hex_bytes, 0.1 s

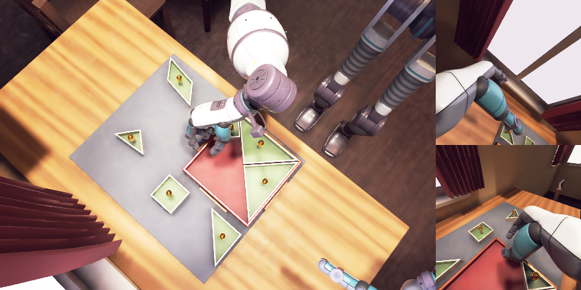R -26 868 216, -13 89 -44, -95 1 30, 14, tips 21 34 154, 23 83 155, 9 54 93. L 190 664 -127, -87 42 24, 14 -26 96, 119, tips 21 14 152, 30 -130 154, 6 -130 154. Camera 977, 1 97 25, 100 -1 0

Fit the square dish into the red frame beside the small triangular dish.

8F086E8A17DB80A841E19800800800800800800800800800800801800800800800000800800800800800800800800800
